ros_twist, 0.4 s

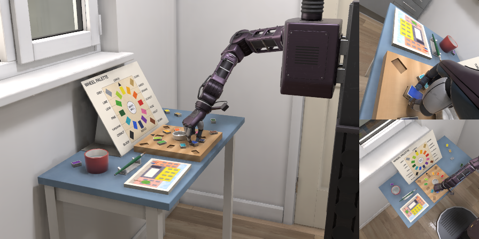R 430 -14 41, 0 0 -100, 52 85 0, 7, tips 13 26 104, 14 54 105, 6 37 53, -9 35 47, -18 35 43. Base. Camera -98 1393 623, 36 -88 -31, -92 -38 -1

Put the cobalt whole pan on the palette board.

twist: {linear: {x: 0.000, y: 0.001, z: -0.005}, angular: {x: 0.00, y: 0.00, z: 0.00}}
gripper: {position: 0.000}
thumb: {thumb_x: 0.000, thumb_y: 0.000, thumb_z: 0.000}
index: {index_x: 0.000, index_y: 0.000, index_z: 0.000}
middle: {middle_x: 0.000, middle_y: 0.000, middle_z: 0.000}
ring: {ring_x: 0.000, ring_y: 0.000, ring_z: 0.000}
little: {little_x: 0.000, little_y: 0.000, little_z: 0.000}
cmd_vel: {linear: {x: 0.000, y: 0.000}, angular: {z: 0.000}}
